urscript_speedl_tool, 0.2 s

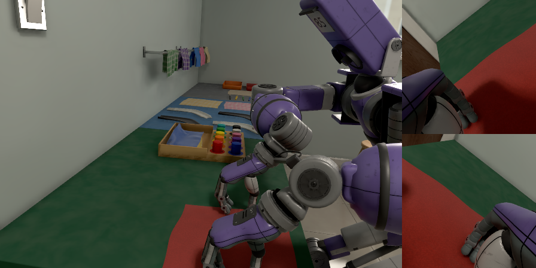R 98 369 618, -1 100 0, -99 -1 11, 34, tips 15 11 125, 21 62 125, 4 59 125, -13 54 122. L 70 369 414, -2 100 0, 99 1 -17, 32, tips 15 -12 125, 21 -59 126, 4 -59 125, -13 -58 122. Base. Camera 385, 2 29 96, 100 -6 0

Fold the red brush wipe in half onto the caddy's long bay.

speedl(in_tool([-0.002, 0.011, 0.000, 0.00, 0.00, 0.00]), a=5) # right
rq_move(213) # right
set_thumb([0.000, 0.000, 0.000]) # right
set_index([0.000, -0.017, 0.000]) # right
set_middle([0.000, -0.016, 0.000]) # right
set_ring([0.000, -0.019, 0.000]) # right
speedl(in_tool([-0.002, -0.012, 0.000, 0.02, 0.02, 0.00]), a=5) # left
rq_move(216) # left
set_thumb([0.000, 0.000, 0.000]) # left
set_index([0.000, 0.017, 0.001]) # left
set_middle([0.000, 0.016, 0.000]) # left
set_ring([0.000, 0.018, 0.000]) # left
set_base([0.000, 0.000, 0.00])
